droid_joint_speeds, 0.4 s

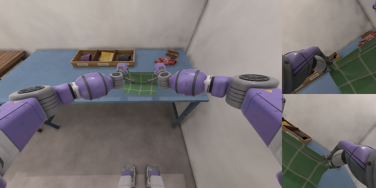R joints 84 31 -100 82 -8 -53 103, 653 -112 137, 52 -1 -85, 85 0 52, 0, tips 13 43 125, 21 51 126, 3 49 127, -12 47 122. L joints 75 31 -86 81 -11 -50 93, 654 110 137, 52 0 -85, -85 1 -52, 0, tips 15 -47 124, 28 -50 126, 3 -49 125, -13 -47 122. Torso joints 497. Base. Head 0 54. Camera 122 0 601, 59 0 -81, 0 -100 0

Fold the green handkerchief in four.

[-0.02, -0.02, 0.01, -0.04, -0.03, 0.02, 0.02, 1.00, 0.000, 0.000, 0.000, 0.000, 0.000, 0.000, 0.000, 0.000, 0.000, 0.000, 0.000, 0.000, -0.01, -0.02, 0.00, -0.04, -0.03, 0.02, 0.02, 1.00, 0.000, 0.000, 0.000, 0.000, 0.000, 0.000, 0.000, 0.000, 0.000, 0.000, 0.000, 0.000, 0.000, 0.000, 0.000, 0.000, 0.00, 0.00]
